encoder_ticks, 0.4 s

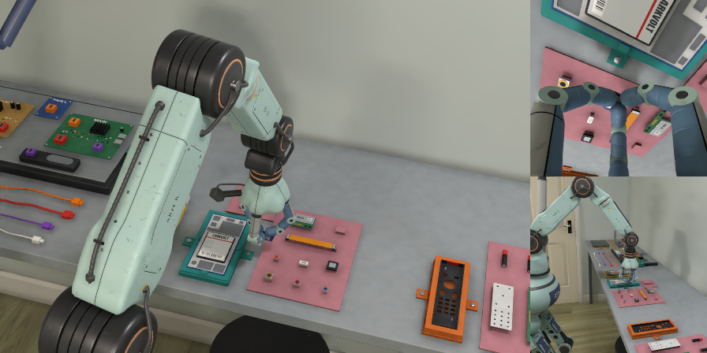R joints -7 32 104 -2 37 -4, 483 59 901, 1 0 -100, 98 21 1, 7, tips 0 -11 133, 10 6 133, -10 6 133. Torso joints 290. Base. Camera -501 -532 1989, 66 40 -63, 54 -84 4
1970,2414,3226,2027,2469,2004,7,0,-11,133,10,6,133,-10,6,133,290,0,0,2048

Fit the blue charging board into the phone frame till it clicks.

1886,2355,3374,2008,2390,2074,0,0,-6,129,2,1,126,-2,1,127,290,0,0,2048
